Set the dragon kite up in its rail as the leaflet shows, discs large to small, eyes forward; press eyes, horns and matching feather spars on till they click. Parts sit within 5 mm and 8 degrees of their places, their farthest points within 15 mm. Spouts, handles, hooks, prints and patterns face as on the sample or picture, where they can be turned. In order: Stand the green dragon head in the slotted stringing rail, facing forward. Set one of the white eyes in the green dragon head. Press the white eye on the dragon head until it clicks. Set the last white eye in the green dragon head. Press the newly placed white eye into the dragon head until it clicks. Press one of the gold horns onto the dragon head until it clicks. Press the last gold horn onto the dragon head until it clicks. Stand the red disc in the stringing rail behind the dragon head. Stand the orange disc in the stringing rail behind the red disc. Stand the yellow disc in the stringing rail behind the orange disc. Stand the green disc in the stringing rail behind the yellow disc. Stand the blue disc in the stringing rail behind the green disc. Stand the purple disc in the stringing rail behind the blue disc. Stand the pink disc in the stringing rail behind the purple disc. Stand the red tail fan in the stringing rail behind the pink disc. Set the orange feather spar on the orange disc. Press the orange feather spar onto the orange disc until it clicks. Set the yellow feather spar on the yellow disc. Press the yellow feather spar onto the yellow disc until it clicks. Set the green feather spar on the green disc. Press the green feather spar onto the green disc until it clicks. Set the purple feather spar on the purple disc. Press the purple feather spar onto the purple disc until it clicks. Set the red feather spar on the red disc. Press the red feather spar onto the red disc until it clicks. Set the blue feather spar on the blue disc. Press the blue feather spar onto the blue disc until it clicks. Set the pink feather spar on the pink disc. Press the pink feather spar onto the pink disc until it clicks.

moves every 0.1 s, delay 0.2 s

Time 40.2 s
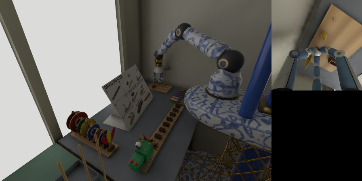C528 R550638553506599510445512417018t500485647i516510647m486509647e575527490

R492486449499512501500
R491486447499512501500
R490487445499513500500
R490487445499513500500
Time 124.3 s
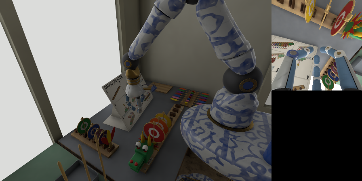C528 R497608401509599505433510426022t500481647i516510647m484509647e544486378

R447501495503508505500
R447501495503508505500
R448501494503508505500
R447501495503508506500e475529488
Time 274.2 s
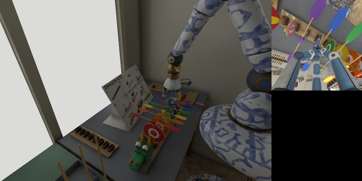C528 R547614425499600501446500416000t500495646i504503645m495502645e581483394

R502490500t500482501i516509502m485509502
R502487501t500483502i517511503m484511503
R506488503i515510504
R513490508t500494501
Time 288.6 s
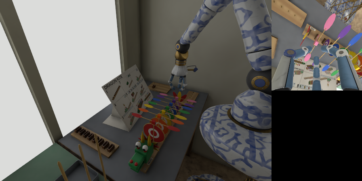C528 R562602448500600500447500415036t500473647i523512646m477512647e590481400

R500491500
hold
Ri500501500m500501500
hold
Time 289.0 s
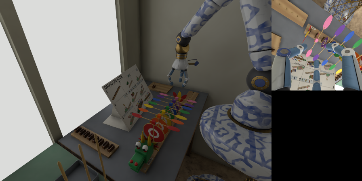C528 R562595448500600500447500415060t500462647i533518647m467518647e593478395

hold
hold
hold
hold
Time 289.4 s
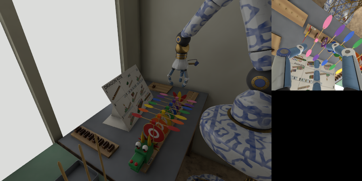C528 R562595448500600499447500415061t500462647i533519647m467519647e593479395

hold
hold
hold
hold
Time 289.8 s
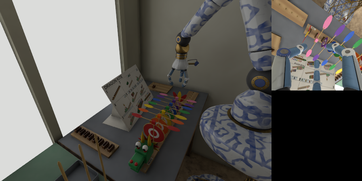C528 R562595448500600499447500415061t500462647i533519647m467519647e593479395

R497499496500502500500t500504500i497498500m504498500
R493497490500505500500t500510500i492495500m505497500
R486498481500508500500t500505500i494497500
R481500473500512500500t500505500i496498500m505497500
R476501467500515500500t500503500i496498500m505497500
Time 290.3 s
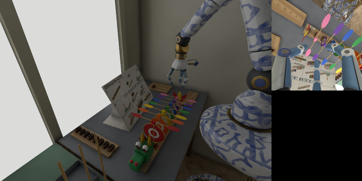C528 R561594446500600499444500417054t500466647i531517647m469518647e593478394

R473502462500517500500t500513496i485491494m515491494
R472502461500518500500t500502500i498499500m502499500
R472503459500518501500
R472503460500518501500
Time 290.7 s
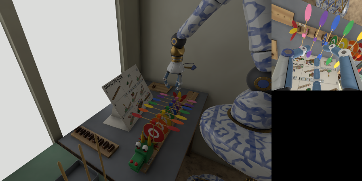C528 R551595433501600500428500430037t500473646i523513646m477513646e591477388

R472503460499518501500
R473502460499518500500
R474502459499518500500
R474503458500518501500
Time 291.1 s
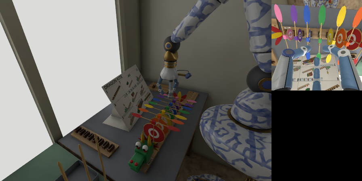C528 R539596415500600500412500452039t500472647i524514646m476514647e587476382

R474503458500518501500
R475503459499518501500
R477504459499518501500
R481506464499516500500
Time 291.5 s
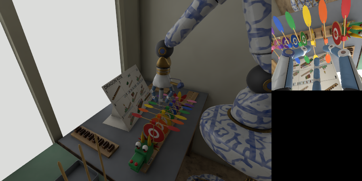C528 R528597397501600501403501477040t500472647i524514646m476514647e582477377

R485508471499513500500e485505487
R491510482500509501500e488504491
R495509492500505501500e492503496
R499505498
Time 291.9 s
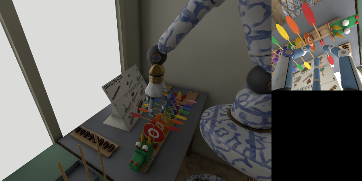C528 R520600382501600500400501500040t500472647i524514646m476514647e575479371

hold
hold
hold
hold
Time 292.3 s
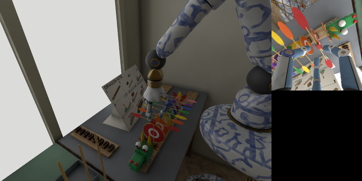C528 R518602380500600500400500504040t500472647i524514646m476514647e573480370

R502505501
R503511501
R502513500
R502513500
R502508501
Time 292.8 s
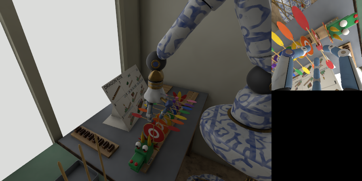C528 R519605380500600500400500504040t500472647i524514646m476514647e572481370

R502503502
R502501503
hold
R501500502
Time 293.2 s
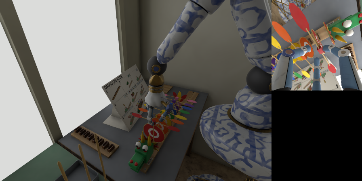C528 R520608381500600500400500504040t500472647i524514646m476514647e570482371

R501499502
R501499502
R501500501500501500500
R500500500
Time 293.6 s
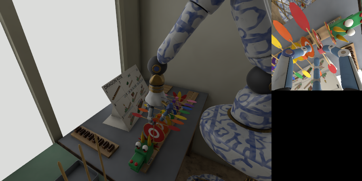C528 R520608381500600500400500504040t500472647i524514646m476514647e570482371

hold
hold
hold
hold
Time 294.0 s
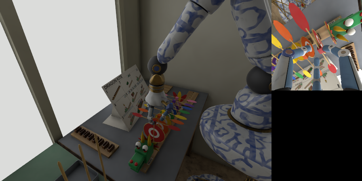C528 R520608382500600500400500505040t500472647i524514646m476514647e570482371

R500500499
R499500499
R499499498
R499498498
R499494499
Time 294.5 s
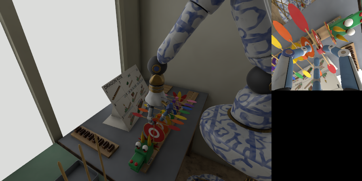C528 R520608381500600500400500505040t500472647i524514646m476514647e570482371

R500490500
R500484500
R500479500t500497500i502501500m498501500
R500474500t500491500i507504500m493504500
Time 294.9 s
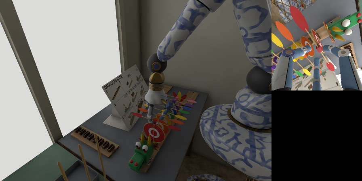C528 R520605381500600500400500505040t500472647i524514646m476514647e572481371

R501470500t500490500i508505500m492505500
R500464500t500493500
R500461500
R500468500
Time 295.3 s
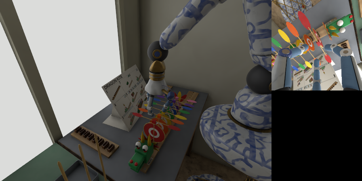C528 R520593381500600500400500505055t500463647i530518647m470518647e579477370

R500478500
R500489500
hold
hold
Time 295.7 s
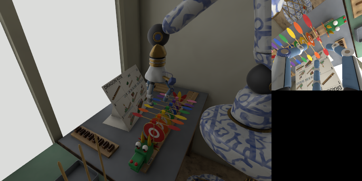C528 R520581381500600500400500505059t500462647i532519647m467519647e587474369

hold
hold
hold
hold
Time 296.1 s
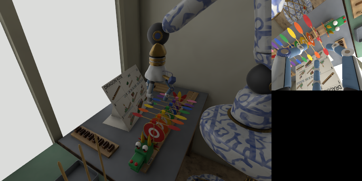C528 R520581381500600500400500505060t500462647i532519647m467519647e587474369

hold
hold
hold
hold
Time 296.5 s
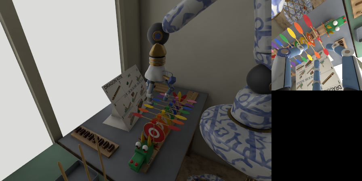C528 R520581381500600500400500505060t500462647i532519647m467519647e587474369

done
